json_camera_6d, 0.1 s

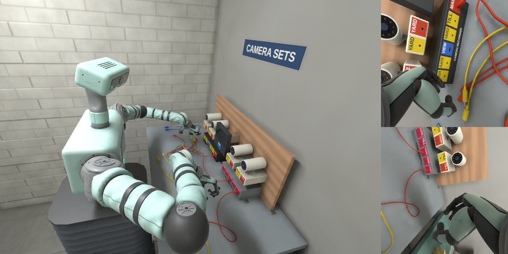R 79 281 690, 17 98 5, 90 -17 40, 11, tips 14 22 91, 15 56 92, 6 36 62. L 32 60 1359, -1 57 82, -100 -7 3, 12, tips 15 -22 91, 14 -56 91, 5 -36 62. Base. Camera 779, 5 -87 -48
{"right": {"position": [0.079, 0.281, 0.690], "rotation": [-0.400, 0.023, 0.916, 0.901, -0.171, 0.398], "gripper": 0.011, "thumb": [0.014, 0.022, 0.091], "index": [0.015, 0.056, 0.092], "middle": [0.006, 0.036, 0.062]}, "left": {"position": [0.032, 0.060, 1.359], "rotation": [-0.073, 0.819, -0.569, -0.997, -0.067, 0.032], "gripper": 0.012, "thumb": [0.015, -0.022, 0.091], "index": [0.014, -0.056, 0.091], "middle": [0.005, -0.036, 0.062]}, "base": [0.000, 0.000, 0.000]}

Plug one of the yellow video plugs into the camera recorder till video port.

{"right": {"position": [0.079, 0.281, 0.690], "rotation": [-0.400, 0.023, 0.916, 0.901, -0.171, 0.398], "gripper": 0.012, "thumb": [0.014, 0.022, 0.090], "index": [0.015, 0.056, 0.092], "middle": [0.006, 0.037, 0.062]}, "left": {"position": [0.019, 0.050, 1.399], "rotation": [0.071, 0.839, -0.540, -0.993, 0.011, -0.114], "gripper": 0.012, "thumb": [0.015, -0.022, 0.091], "index": [0.014, -0.056, 0.091], "middle": [0.005, -0.036, 0.062]}, "base": [0.000, 0.000, 0.000]}
